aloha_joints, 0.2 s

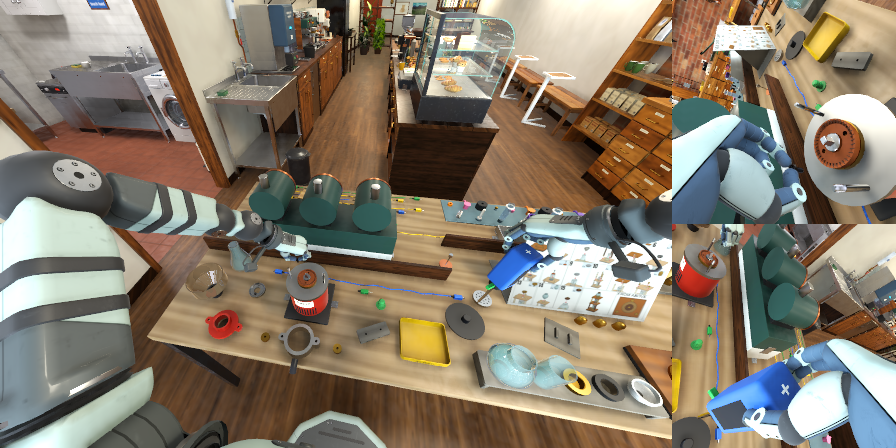R joints 170 50 11 108 28 -37 -76, 469 -302 1200, 0 -1 -100, 70 71 0, 35, tips 20 12 104, 19 61 105, 5 58 104, -8 32 49. L joints 131 32 10 105 -10 -17 -95, 511 194 1013, 19 5 -98, -26 97 0, 0, tips 14 -30 90, 16 -46 92, 6 -37 59, -9 -34 53. Torso joints 828. Base. Head 10 45. Camera 135 11 1564, 69 13 -71, 17 -98 0
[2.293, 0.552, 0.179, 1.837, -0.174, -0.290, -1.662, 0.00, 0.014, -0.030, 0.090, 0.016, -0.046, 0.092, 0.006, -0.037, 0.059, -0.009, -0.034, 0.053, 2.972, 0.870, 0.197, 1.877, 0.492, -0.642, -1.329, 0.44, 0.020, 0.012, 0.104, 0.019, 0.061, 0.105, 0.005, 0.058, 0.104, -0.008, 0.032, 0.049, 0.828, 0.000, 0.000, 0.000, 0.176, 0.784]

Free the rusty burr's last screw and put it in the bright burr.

[2.307, 0.648, 0.094, 1.765, -0.199, -0.401, -1.749, 0.00, 0.014, -0.031, 0.089, 0.016, -0.045, 0.091, 0.006, -0.037, 0.059, -0.009, -0.034, 0.053, 2.968, 0.869, 0.198, 1.876, 0.490, -0.641, -1.329, 0.25, 0.019, 0.043, 0.095, 0.018, 0.044, 0.100, 0.005, 0.046, 0.099, -0.009, 0.031, 0.049, 0.830, 0.000, 0.000, 0.000, 0.176, 0.784]
